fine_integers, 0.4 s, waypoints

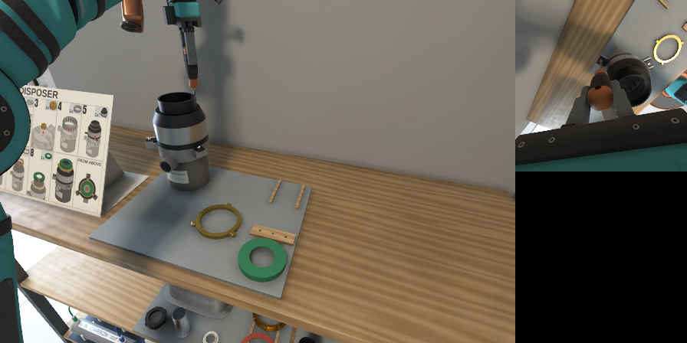R 789 38 332, 0 0 -100, -73 -69 0, 31. Base. Camera 146 -328 461, 80 23 -55, 28 -96 0
78917,3850,33205,-28811,12420,-32,3103,0,0,0

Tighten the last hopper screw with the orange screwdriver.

78976,3805,32702,-25929,17718,-25,2146,-12,-4,0
